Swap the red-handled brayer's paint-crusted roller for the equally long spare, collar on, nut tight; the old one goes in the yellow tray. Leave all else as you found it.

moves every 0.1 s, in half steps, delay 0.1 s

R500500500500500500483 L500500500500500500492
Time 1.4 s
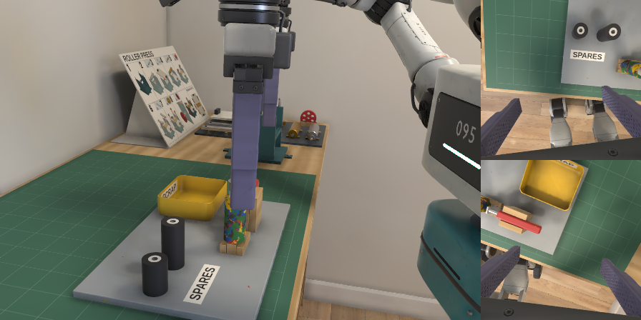C517 R516548473500600500499500600128e580489511 L503545373500600500499500600128e540491309

R499500513 L499502511500504500500
R500500531500500500460 L499506527500508500476
R499500554500500500460 L500512550500514500500
R499500577500500500460 L497516571500522500462
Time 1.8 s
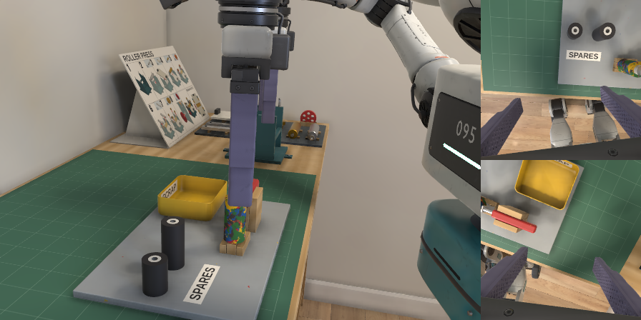C517 R516548478500600500499500600094e581491512 L503546377500600500503500600113e539491311

R498502575500500500473 L497518586500526500500
R500502558 L499520592500528500483
R499500534 L498520590501528502500e488510582
L496522590501528502484e495512585
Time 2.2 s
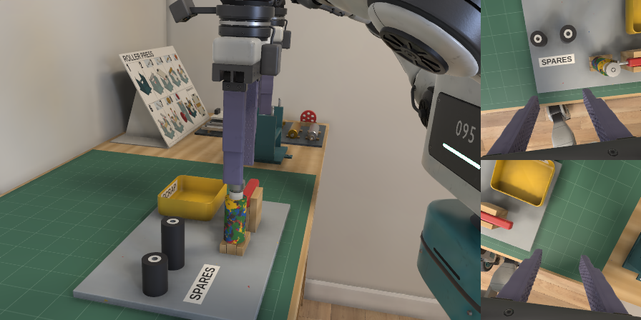C517 R515549492500600499498501600059e584497517 L502550395501600499523500597069e534494326

R501500502 L498520588500526500500e497516586
L497520586500526500493
L497516571502522501500
L500512550502516501500
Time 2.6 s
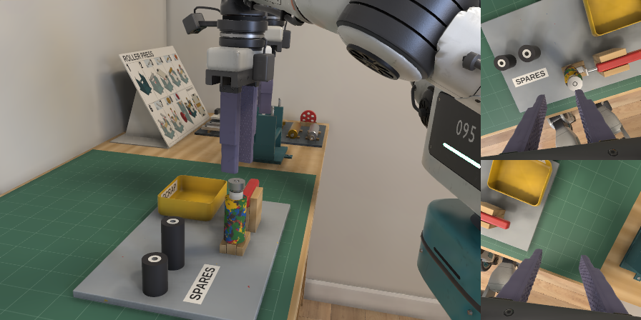C517 R515549492500600500498500600059e584497518 L502555414501600499542501591046e533498346

L499506527502508501500
L499502513
hold
L500500500500500500500
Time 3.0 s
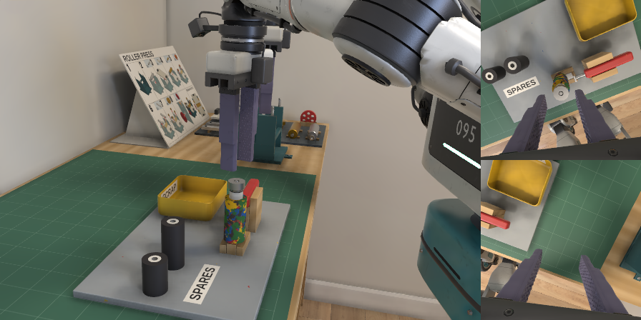C517 R515549492500600500498500600059e584497518 L502556420500600500547500589046e534500353

L499500498
hold
L500510500
L500526500
L499538498500502500500
L499540498
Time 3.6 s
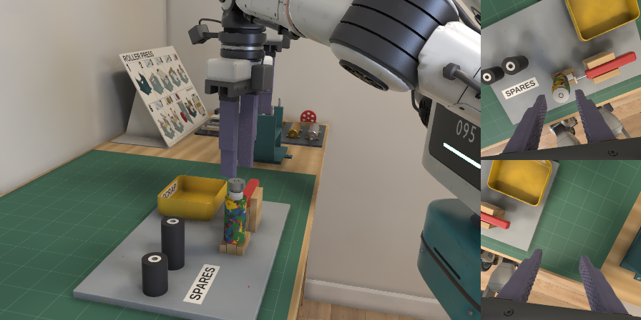C517 R515549492500600500498500600059e584497518 L502560420500600500547500588046e533501352

L500536500
L501532502
L500522500
L500510500
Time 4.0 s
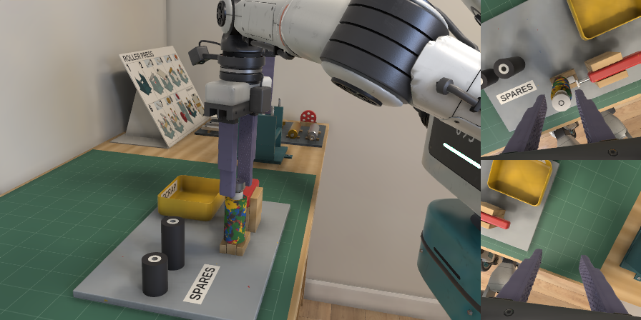C517 R515549492500600500498500600059e584497518 L502567420500600500547500588046e531504351

hold
L500500500500500500470
hold
hold
hold
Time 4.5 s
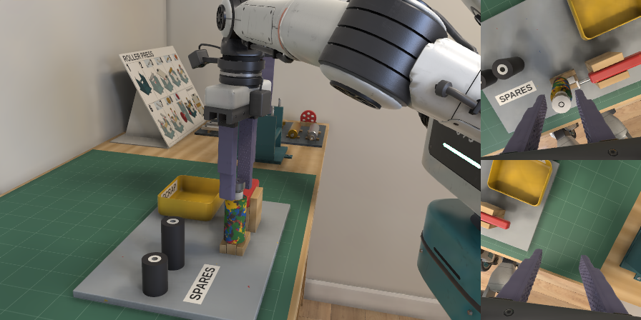C517 R515549492500600500498500600059e584497518 L502568420500600500547500588045e531505350

hold
hold
hold
hold
L500498500500456500500
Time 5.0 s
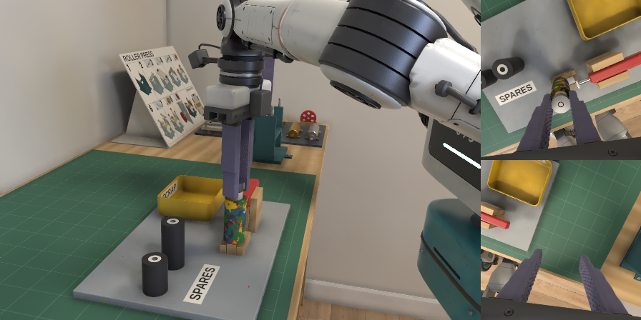C517 R515549492500600500499500600059e584497518 L502568420500600500547500588026e531505351

L500498500500410500500e509482504
L500498500500392500500
L500498500500392500500
L500498500500392500500
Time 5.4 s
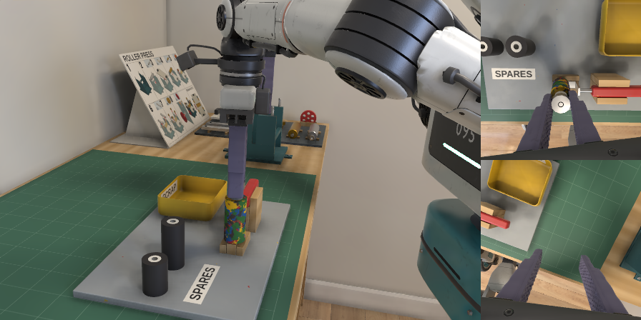C517 R515549492500600500498500600059e584497518 L502568420500600500497500600026e532502351

L500498500500392500500
L500498500500394500500e514480504
L500498500500394500500
L500498500501394502500
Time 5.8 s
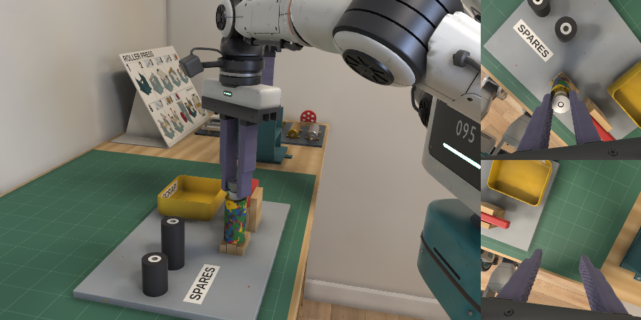C517 R515549492500600500499500600059e584497517 L502568420501600500425501567026e534499352

L500498500501392502500
L500498500500392500500
L498498501502394499500e503494503
L498498501500394500500e502498499
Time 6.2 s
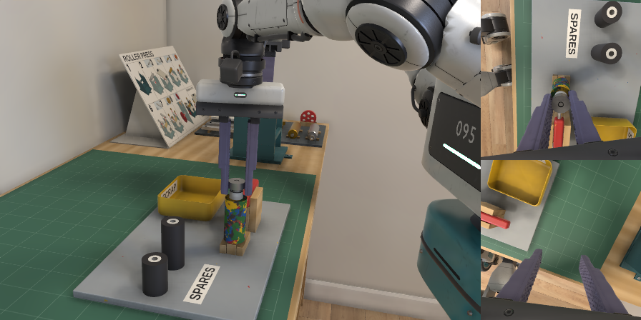C517 R515549492500600500498500600059e584497517 L502568420500600500400500492026e537496353

L500498500500392500500e502498499
L500500500500392500500e501498498
L500498500501394502500e499498496
L500498500501394502500e496502495
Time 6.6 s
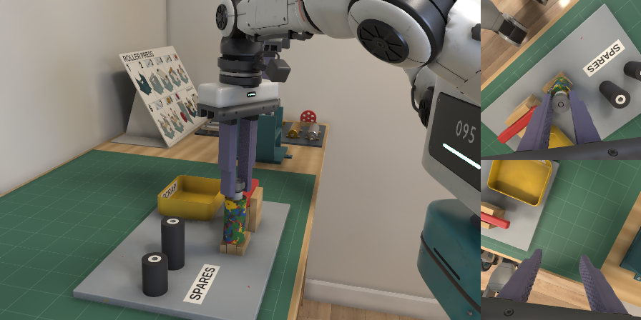C517 R515549492500600500498500600059e584497517 L502568420500600500437500423026e537495354

L500498500500392500500
L500498500502392499500e499500498
L500498500500394500500
L500500500500394500500e499502498
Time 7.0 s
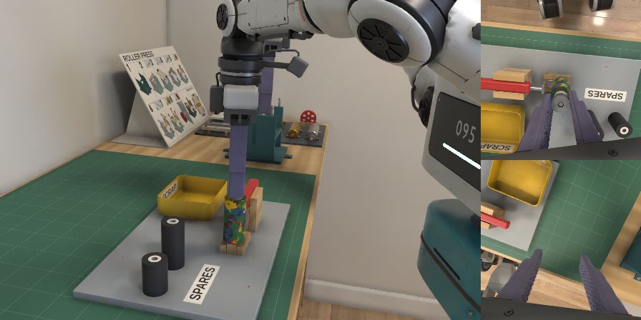C517 R515549492500600500499500600059e584497517 L502568420500600500512500401026e537495353

L500498500500392500500
L500498500500392500500e499502498
L500498500500394500500
L499500498500394500500e498504499
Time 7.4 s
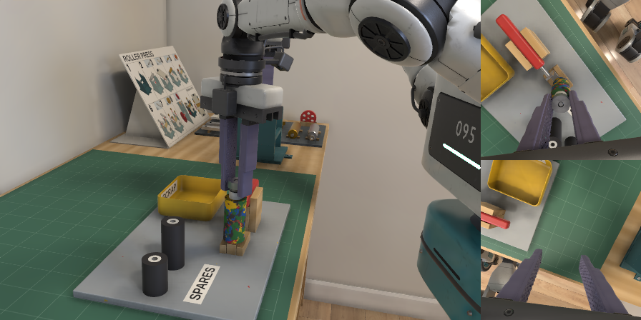C517 R515549492500600500498500600059e584497517 L502568420500600500580500440026e537495353

L500498500500400500512
L500500500500436500500
hold
hold
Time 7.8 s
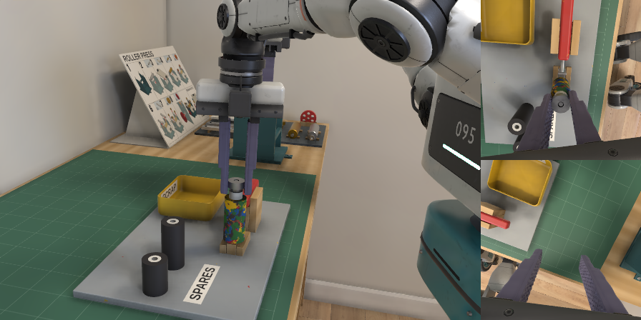C517 R515549492500600500498500600059e584497517 L502568420500600500600500502034e538495354

L500500500500508500500
L500500500500546500500
L500500500500586500500
L500500500500602500500
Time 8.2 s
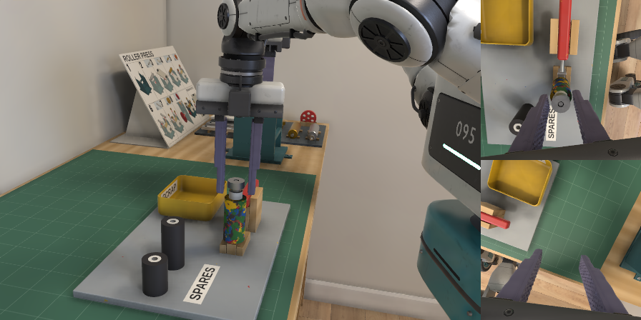C517 R515549492500600500498500600059e584497517 L502567420500600500599500489038e537496353

L500500500500606500500
L500500500500606500500
L499500498500606500500
L500500500500608500500
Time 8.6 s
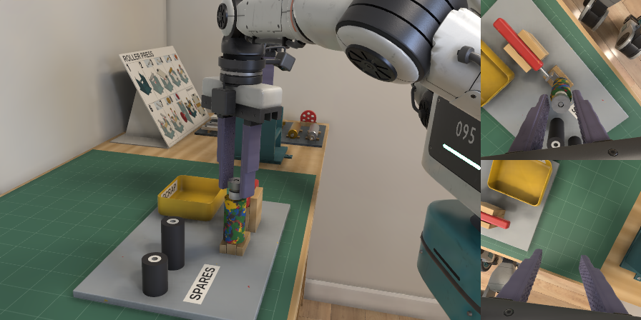C517 R515549492500600500498500600059e584497517 L502568420500600500563500422038e534499352

L500500500500608500500
L500500500500606500500
L500502500500606500500
L500500500501606502500
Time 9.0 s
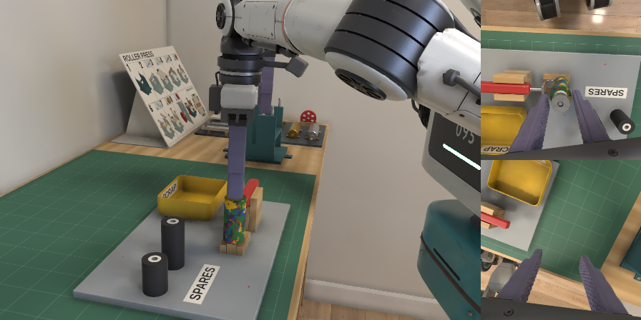C517 R515549492500600500498500600059e584497517 L502567420500600500487500401038e532503351

L500500500501606502500
L500500500500608500500
L500500500500608500500
L500500500500606500500
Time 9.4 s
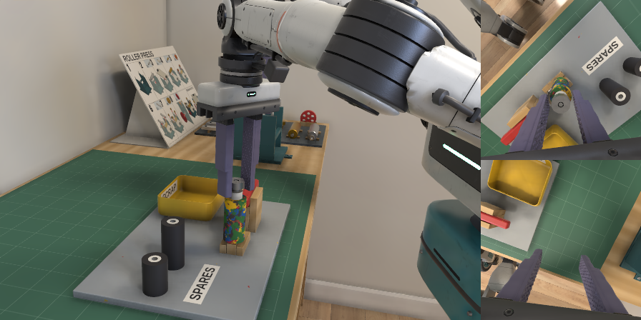C517 R515549492500600500498500600059e584497517 L502568420500600500419500441038e530507350

L500500500500606500500
L501500502500606500500
L500500500498606501500
L500500500500608500500
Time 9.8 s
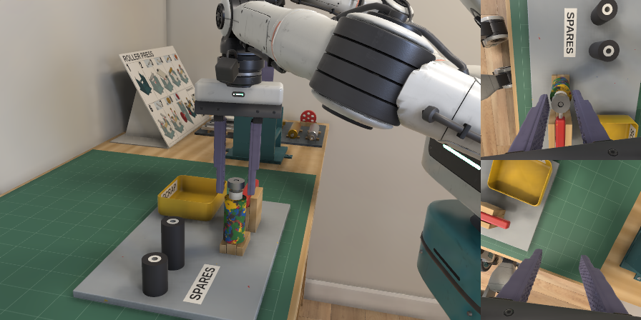C517 R515549492500600500498500600059e584497517 L502567420500600500401500517038e529510350

L500500500500608500500
L499500498500606500500e499500498
L502502499500606500500
L500500500500606500500
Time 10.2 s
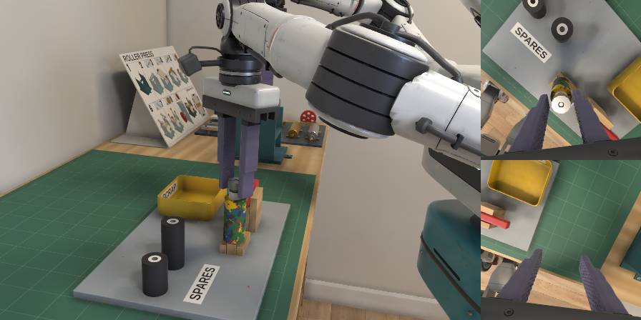C517 R515549492500600500498500600059e584497517 L502568420500600500444500583038e528511350

R500500500 L500500500500608500500
L500500500500608500500
L500500500501600502500
L500500500500562500500
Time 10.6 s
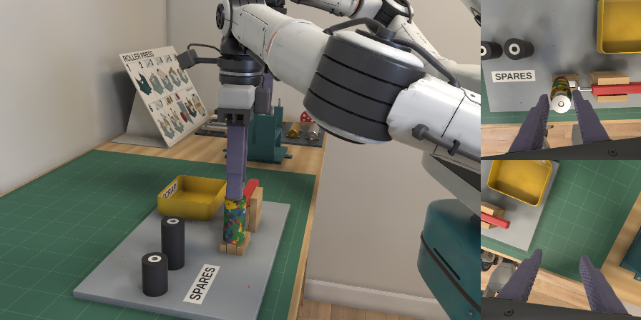C517 R515549492500600500499500600059e584497517 L502568419500600500521500598038e528513350

hold
hold
L501500502500500500478
hold
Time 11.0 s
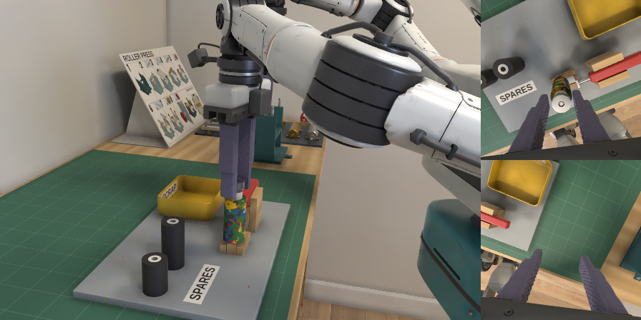C517 R515549492500600500499500600059e584497517 L502568419501600500547500588038e528514350

L500500500
hold
hold
hold
L500500500500454500500
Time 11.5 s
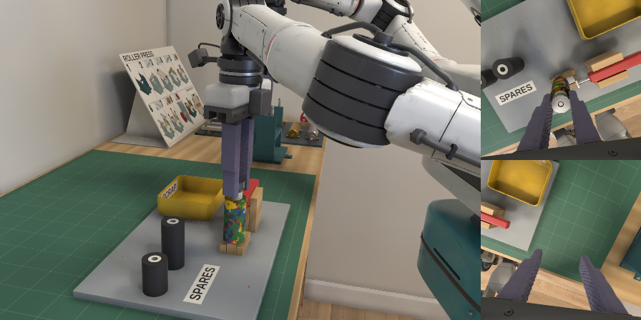C517 R515548492500600500498500600059e584497517 L502568420500600500547500588026e528514350

L500500500500410500500
L500500500500394500500
L500500500500394500500
L500500500500394500500
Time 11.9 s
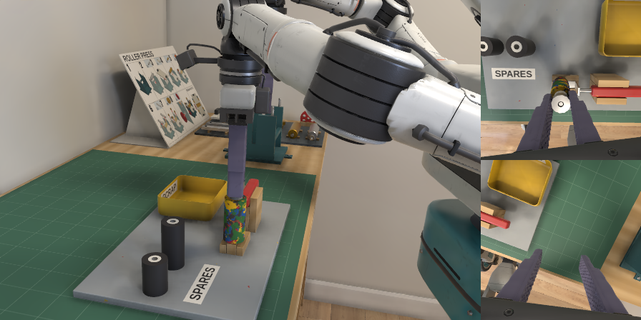C517 R515548492500600500498500600059e584497517 L502568420500600500496500600026e528513350

L500500500500394500500
L500500500500392500500
L500500500500392500500
L500500500500394500500
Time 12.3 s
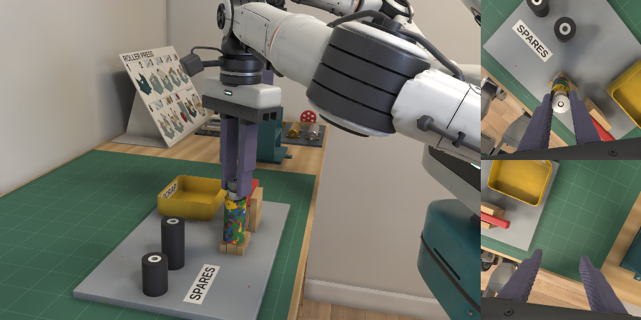C517 R515548492500600500498500600059e584497517 L502567420500600500425500567026e529511350

L500500500499394498500
L500500500499392498500
L500500500500392500500
L502500499500394500500e508480498
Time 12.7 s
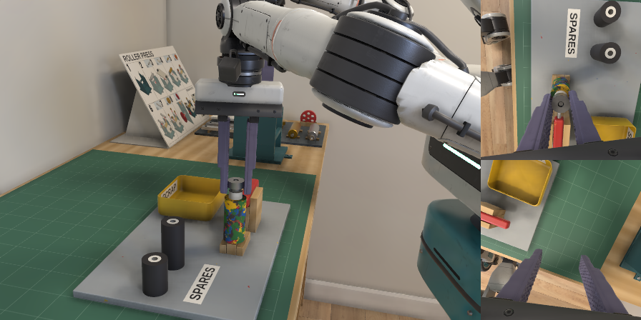C517 R515548492500600500498500600059e584497517 L502567420500600500400500492026e529509350

L500500500500394500500
L500500500500392500500
L500500500500392500500
L500500500502394499500
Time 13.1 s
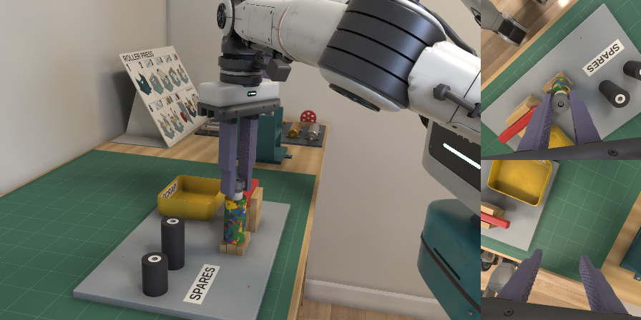C517 R515548492500600500499500600059e584497517 L502567420500600500437500423026e531505351

L500500500502394499500
L500500500500392500500
L500500500500392500500
L500500500500394500500
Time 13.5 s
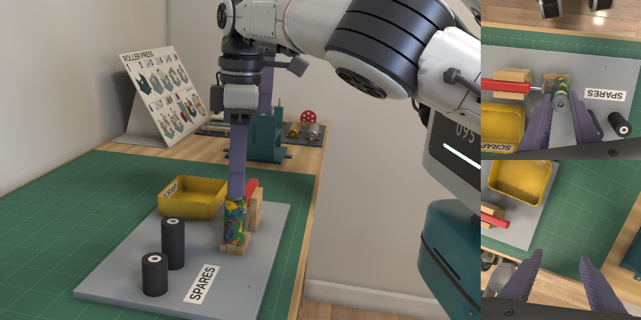C517 R515548492500600500498500600059e584497517 L502567419500600500512500401026e532502351

L500500500500394500500
L498500501500392500500
L498500501500392500500
L500500500501394502500e516478506
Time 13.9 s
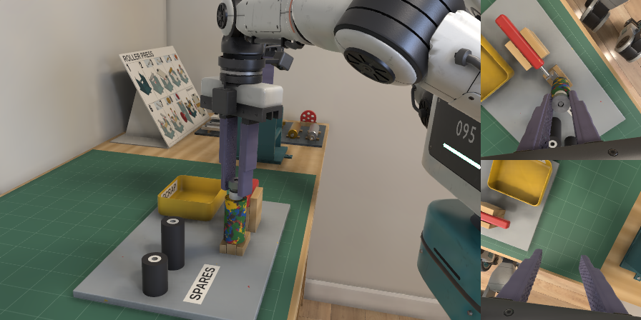C517 R515548492500600500498500600059e584497517 L502567419500600500580500440026e534499352

L500500500501402502512
L498500501500438500500
L498500501500478500500
hold
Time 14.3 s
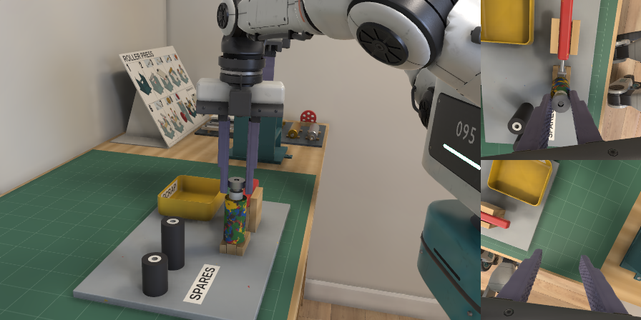C517 R515548492500600500498500600059e584497517 L502567420500600500600500502038e537496354

L502498499501508502500
L500500500500544500500
L500500500500584500500
L500500500500604500500
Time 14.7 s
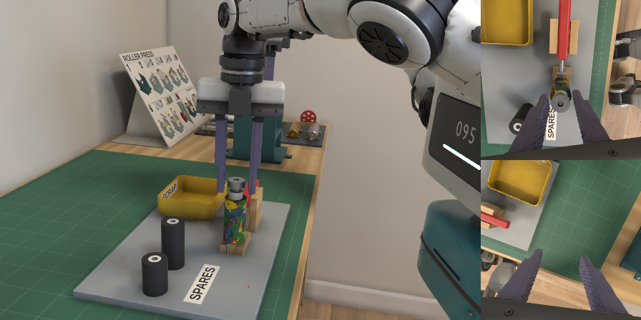C517 R515548492500600500498500600059e584497517 L502567420500600500599500490038e537496353

L500500500500608500500
L498500501500606500500
L500500500500606500500
L500500500500606500500
